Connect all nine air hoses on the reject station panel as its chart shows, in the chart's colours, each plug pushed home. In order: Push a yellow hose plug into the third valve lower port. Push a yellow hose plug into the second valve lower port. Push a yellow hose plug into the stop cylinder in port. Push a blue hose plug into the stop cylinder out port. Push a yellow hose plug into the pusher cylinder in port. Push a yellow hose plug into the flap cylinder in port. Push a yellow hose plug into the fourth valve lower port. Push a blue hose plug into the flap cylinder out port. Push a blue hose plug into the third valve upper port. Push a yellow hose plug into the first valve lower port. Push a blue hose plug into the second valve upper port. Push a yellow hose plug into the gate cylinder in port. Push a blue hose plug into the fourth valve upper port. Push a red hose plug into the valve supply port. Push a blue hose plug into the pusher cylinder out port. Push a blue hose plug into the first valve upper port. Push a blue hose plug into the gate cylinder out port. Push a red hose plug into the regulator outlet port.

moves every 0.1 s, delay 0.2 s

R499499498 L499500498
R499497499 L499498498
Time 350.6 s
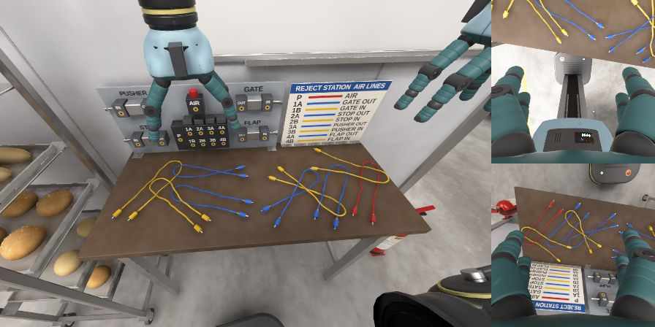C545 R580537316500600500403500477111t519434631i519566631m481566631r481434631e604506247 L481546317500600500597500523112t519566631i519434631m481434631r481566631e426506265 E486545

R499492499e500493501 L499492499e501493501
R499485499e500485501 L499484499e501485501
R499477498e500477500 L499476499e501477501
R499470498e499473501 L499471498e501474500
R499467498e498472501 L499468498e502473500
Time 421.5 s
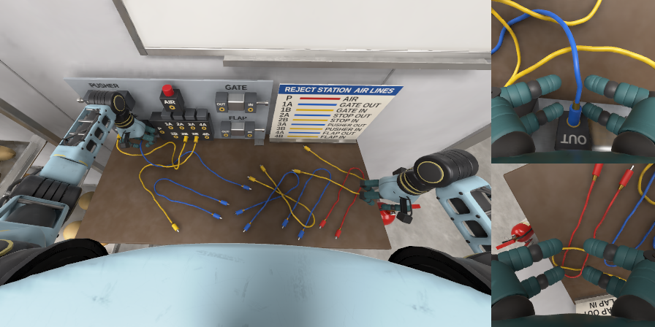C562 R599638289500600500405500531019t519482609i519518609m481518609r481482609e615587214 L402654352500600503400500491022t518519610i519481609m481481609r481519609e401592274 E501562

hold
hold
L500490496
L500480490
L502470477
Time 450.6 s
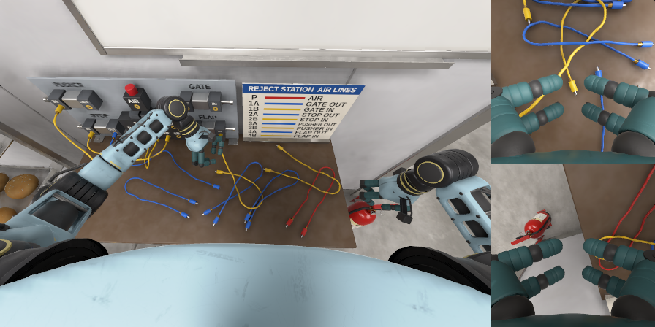C562 R599639290500600500405500531019t519482609i519518609m481518609r481482609e615587214 L476644328553581478460501408020t518518609i519482609m481482609r481518609e406599272 E501562

L487522500498476487500
L490527500500487493500
L494527500
L498519500
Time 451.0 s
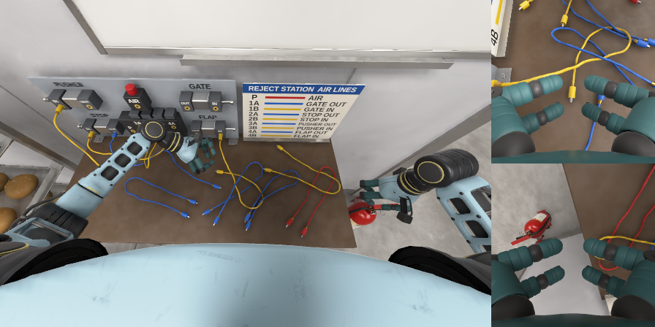C562 R599638290500600500405500531019t519482609i519518609m481518609r481482609e615587215 L472650329575567499499499400020t518518609i519482609m481482609r481518609e402602260 E501562

hold
hold
hold
hold
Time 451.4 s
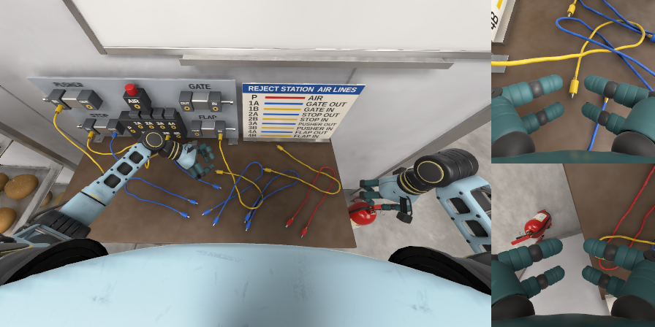C562 R599638290500600500405500531019t519482609i519518609m481518609r481482609e615587215 L471655329575566500500500400020t518518609i519482609m481482609r481518609e403603259 E501562

L505508499
L511518499
L517527499500499499500
L520530499
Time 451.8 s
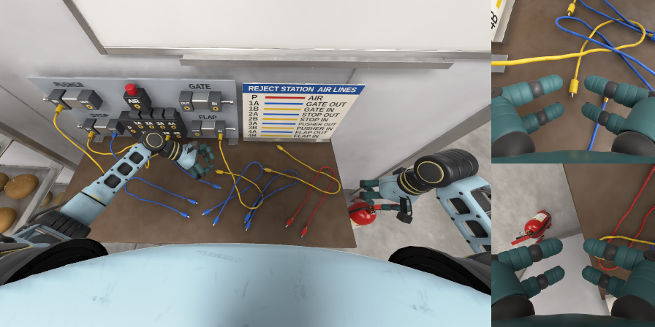C562 R599638290500600500405500531019t519482609i519518609m481518609r481482609e615587215 L472656329575566500500500400020t518518609i519482609m481482609r481518609e405604259 E501562

L521527498
L518521498t500495500i500505500m500505500r500495500
L512513498
Lt500495500i500505500m500505500r500495500
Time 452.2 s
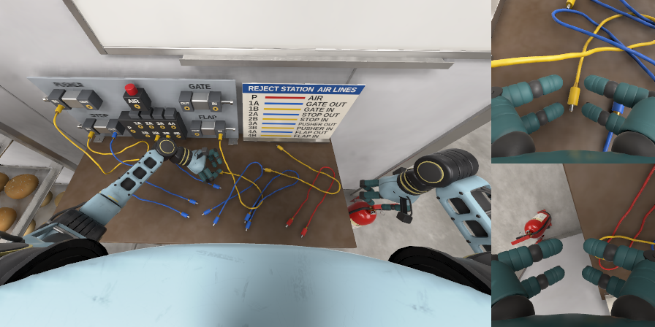C562 R599638290500600500405500531019t519482609i519518609m481518609r481482609e615587215 L479666329576565500501500400020t518518609i519482609m481482609r481518609e411608261 E501562

Lt500495500i500505500m500505500r500495500
Lt500495500i500505500m500499501r500501501
Lt500495499i500505500
Lt500495500i500505500m500499500
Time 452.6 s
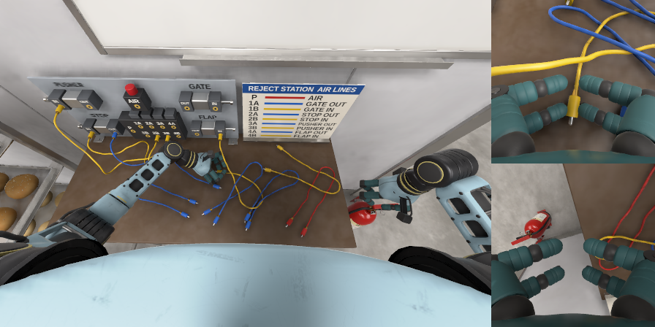C562 R599638290500600500405500531019t519482609i519518609m481518609r481482609e615587215 L481668329575566501501500400005t518511609i519489609m481486609r481513609e412608261 E501562

Lt500495500i500505500
L499501499t500500499i500501500m500501500r500499500
Lt500500498i500502497m500504498r500496498
L497501499i500501497m500502499r500498499
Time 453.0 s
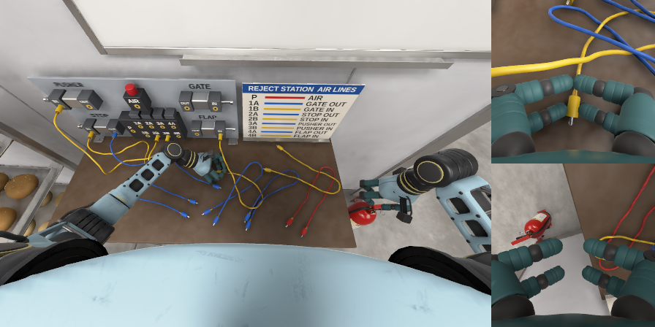C562 R599638290500600500405500531019t519482609i519518609m481518609r481482609e615587215 L481668329575566501501500400000t518507609i519493610m481486608r481513608e412608261 E501562

L489500500i500502498m500503499r500497499
L480500500500500501500i500501499
L470500501500501504500i500501500m500502499r500498499
L465501501500503509500i500501500r500498499
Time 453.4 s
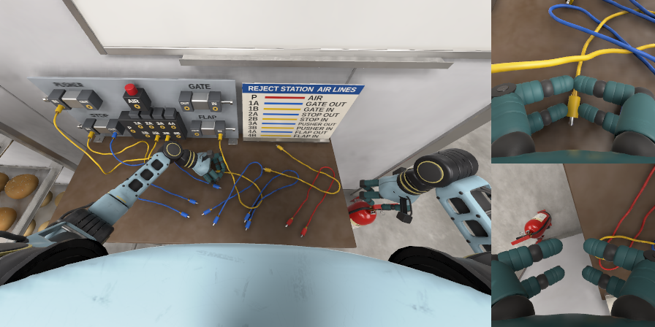C562 R599639290500600500405500531019t519482609i519518609m481518609r481482609e615587215 L478668329575566501501500400000t518507608i519493608m481487608r481513608e411608261 E501562

L464504501501506521500i500501500m500502499
L467506501501509533500i500500499
L470507501502510539500
L473507502503509536500
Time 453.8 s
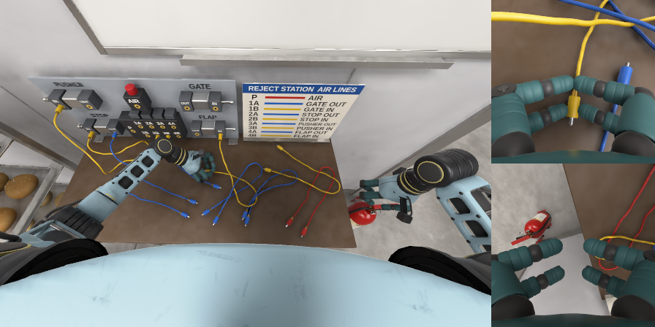C562 R599638290500600500405500531019t519482609i519518609m481518609r481482609e615587215 L466670330555584497493501400000t518507608i519493608m481487608r481513608e407604263 E501562

L481505502503506524500i500502499m500503499r500497499
Lt500497498i500505497m500505497r500494497
Li500506496m500507496r500493496
Lt500498499i500504498m500505498r500495498
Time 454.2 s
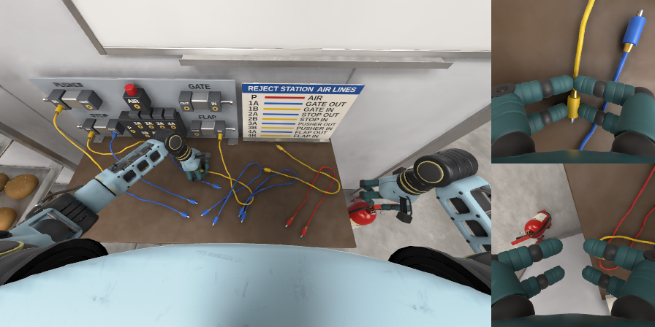C562 R599638290500600500405500531019t519482609i519518609m481518609r481482609e615587215 L459671330530595497486501401000t518506607i519494607m481487608r481512607e405601268 E501562

Lt500501501i500499501m500501500r500499500
hold
Li500499500
Lr500499500
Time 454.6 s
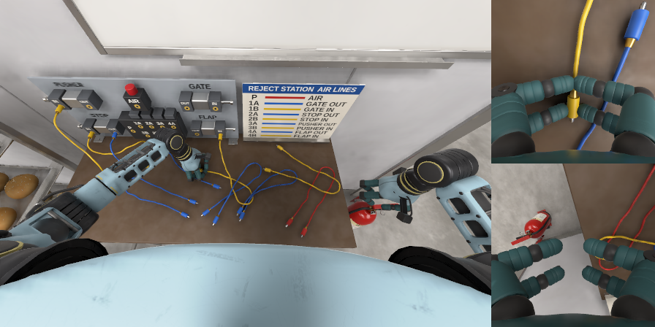C562 R599638290500600500405500531019t519482609i519518609m481518609r481482609e615587215 L459671331529596497486501401000t518507608i519493608m481487608r481512608e406601268 E501562

Lt500502500i500498500m500500501r500501500
Lt500507501i500493501m500497501r500503501
Lt500510501i500490501m500495501r500505501
Lr500505501
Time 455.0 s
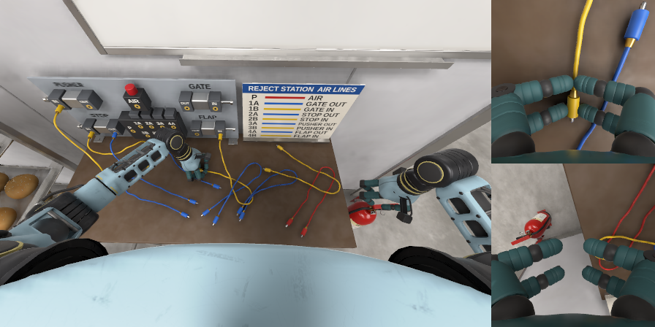C562 R599638290500600500405500531019t519482609i519518609m481518609r481482609e615587215 L459671331529596497486501401002t518510609i519491608m481487608r481513608e406601268 E501562

Lm500495501r500505501
Lm500496502r500505502
Lm500496502
L500500499i500499500
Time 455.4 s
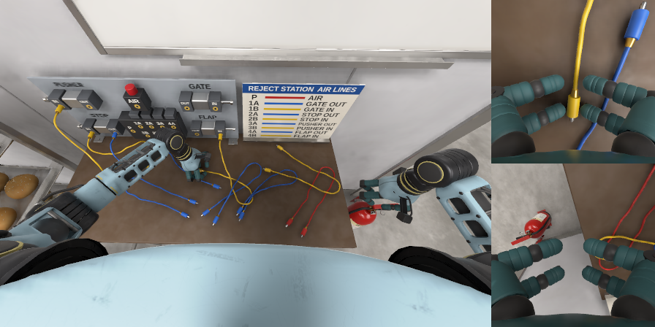C562 R599638290500600500405500531019t519482609i519518609m481518609r481482609e615587215 L459671331529596497486501401018t518518609i519483609m481483608r481517608e406601268 E501562

L500495498499501500500
L499489498499501502500m500497502r500503503
L494481500501501511500m500499502r500501502
L488476501503500520500m500501500r500499500
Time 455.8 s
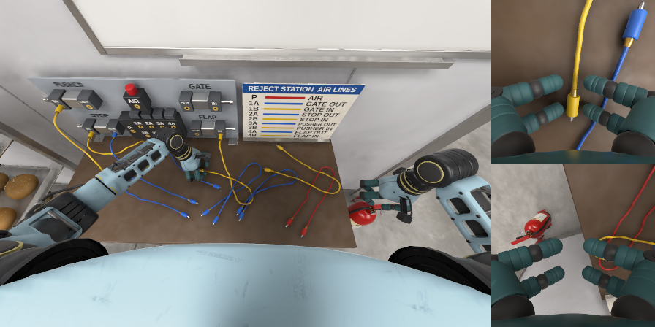C562 R599638290500600500405500531019t519482609i519518609m481518609r481482609e615587215 L459670330528596496485500401019t518518609i519482609m481480609r481520610e405601268 E501562

L483478502504500523500m500502499r500498499
L483483502503500520500
L488490501501500513500
hold
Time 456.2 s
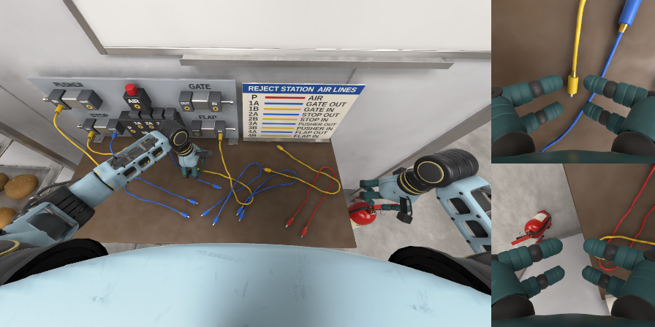C562 R599638290500600500405500531019t519482609i519518609m481518609r481482609e615587215 L454663331506600499485500401020t518518609i519482609m481481609r481519610e404598271 E501562

hold
hold
L509504498500502500500
L517510496501504500500
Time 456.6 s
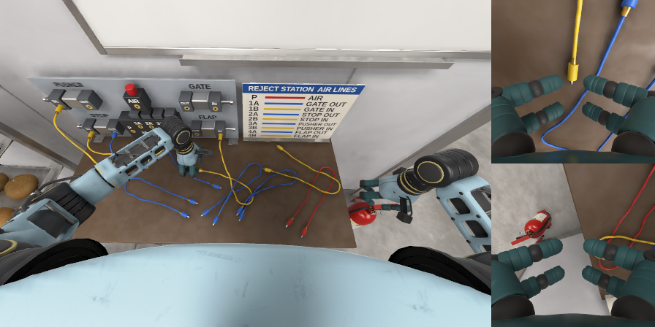C562 R599638290500600500405500531019t519482609i519518609m481518609r481482609e615587215 L452662331500600499485499401020t518518609i519482609m481482609r481519609e405598272 E501562

L523519495501506500500
L522525495501506500500
L515528496
L507525497
